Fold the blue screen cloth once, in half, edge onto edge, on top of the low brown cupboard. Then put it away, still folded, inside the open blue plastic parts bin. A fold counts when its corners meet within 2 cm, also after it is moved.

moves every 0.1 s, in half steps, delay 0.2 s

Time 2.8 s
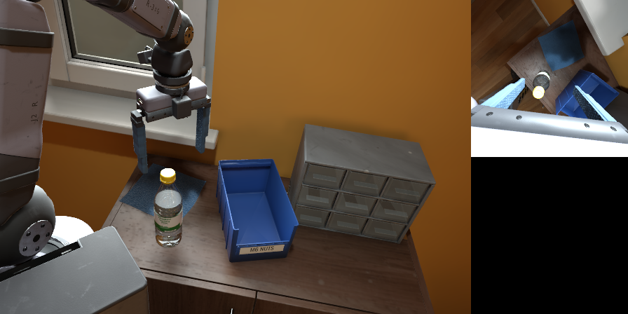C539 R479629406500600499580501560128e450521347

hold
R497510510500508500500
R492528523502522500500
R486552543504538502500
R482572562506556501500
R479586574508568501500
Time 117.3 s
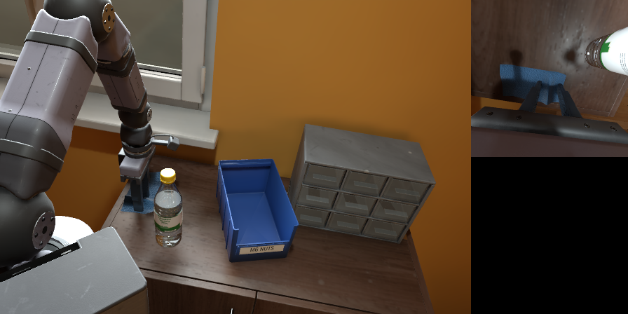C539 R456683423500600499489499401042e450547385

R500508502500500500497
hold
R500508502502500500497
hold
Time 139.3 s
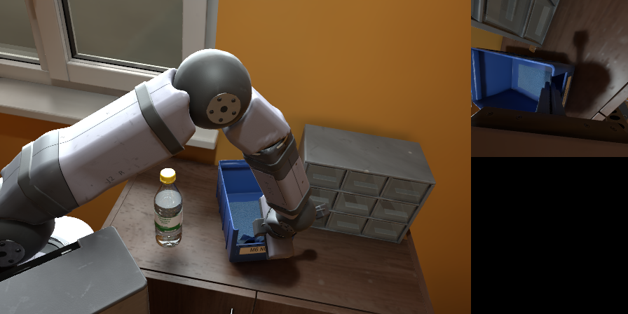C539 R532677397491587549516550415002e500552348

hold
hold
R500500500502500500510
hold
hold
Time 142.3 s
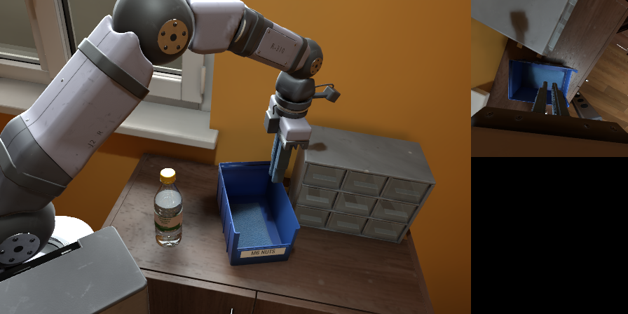C539 R536635406500600500519500402012e481539360

R500500500500500500525
hold
hold
hold
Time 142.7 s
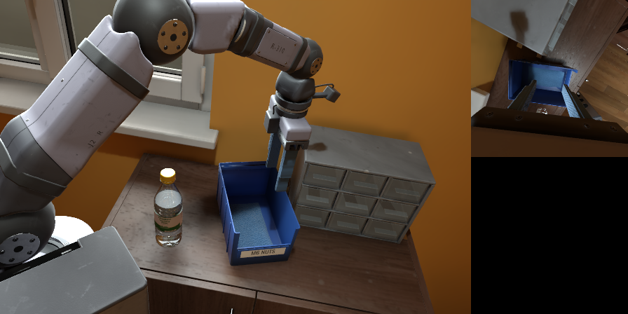C539 R536635406500600500519500402070e481539360

hold
hold
hold
hold
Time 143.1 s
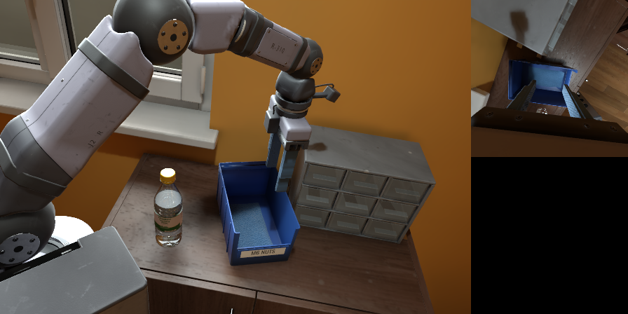C539 R536635406500600500519500402070e481539360

hold
hold
hold
hold
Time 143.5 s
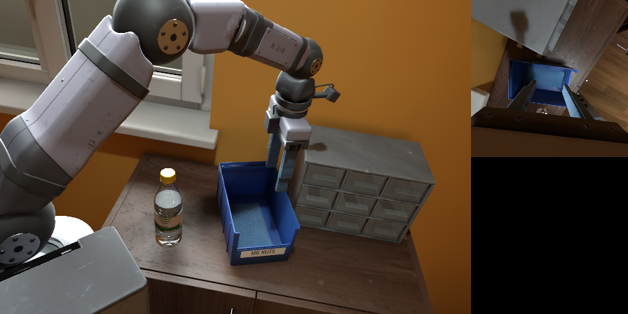C539 R536635406500600500519500402070e481539360

done
